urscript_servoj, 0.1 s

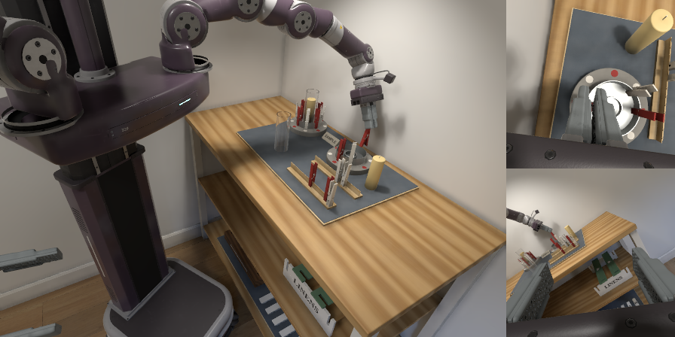R joints 79 57 44 74 -132 -89 -154, 259 -345 1019, 60 79 -7, 72 -58 -38, 94. L joints 52 72 23 26 -145 -60 -103, 499 561 968, 42 -27 -86, -53 -85 1, 7. Torso joints 856. Base. Camera 625 -408 1408, -42 70 -57, 85 52 2
servoj([1.3845, 0.9908, 0.7702, 1.2974, -2.3062, -1.5570, -2.6913]) # right
rq_move(0) # right
servoj([0.9007, 1.2626, 0.4089, 0.4616, -2.5234, -1.0456, -1.7896]) # left
rq_move(235) # left
set_torso([0.856])
set_base([0.000, 0.000, 0.0000])

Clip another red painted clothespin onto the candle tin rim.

servoj([0.9003, 1.2694, 0.4091, 0.4593, -2.5213, -1.0414, -1.7932]) # left
rq_move(255) # left
set_base([0.000, 0.000, 0.0001])
